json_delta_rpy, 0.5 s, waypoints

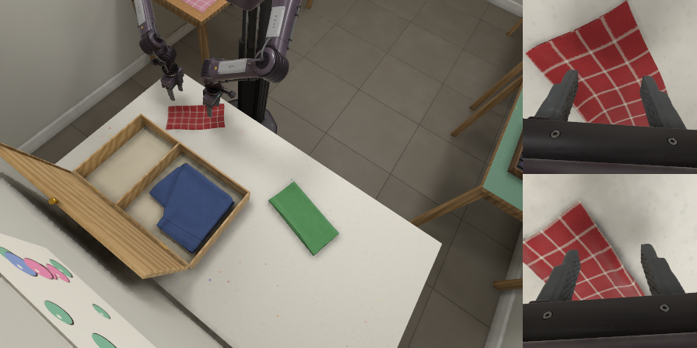R 367 -120 81, 5 6 -100, -98 -21 -7, 60. L 326 73 81, 7 -3 -100, 98 20 6, 62. Base. Camera 937 681 1208, -39 -19 -90, -59 80 9

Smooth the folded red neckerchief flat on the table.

{"right": {"position": {"x": -3.0, "y": 3.8, "z": 0.4}, "rotation": {"roll": 0.9, "pitch": 0.7, "yaw": -3.4}}, "left": {"position": {"x": 9.2, "y": 1.2, "z": 0.4}, "rotation": {"roll": -0.5, "pitch": 0.3, "yaw": -3.2}}}
